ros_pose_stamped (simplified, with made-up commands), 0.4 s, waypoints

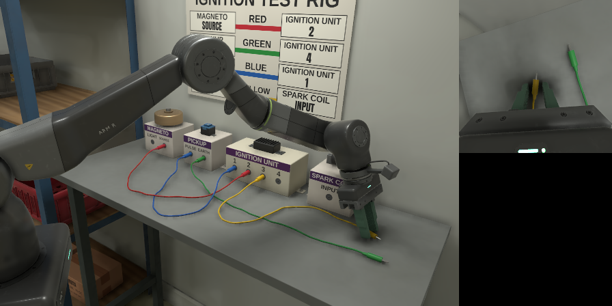R 833 -32 16, 22 -27 -94, -88 -46 -7, 27. Camera 312 -665 496, 26 89 -37, 96 -27 2
pose: {position: {x: 0.8331, y: -0.0324, z: 0.0159}, orientation: {x: 0.839, y: -0.514, z: 0.166, w: 0.061}}
gripper: {position: 0.0273}

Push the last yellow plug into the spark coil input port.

pose: {position: {x: 0.8330, y: -0.0323, z: 0.0151}, orientation: {x: 0.839, y: -0.514, z: 0.166, w: 0.061}}
gripper: {position: 0.0003}
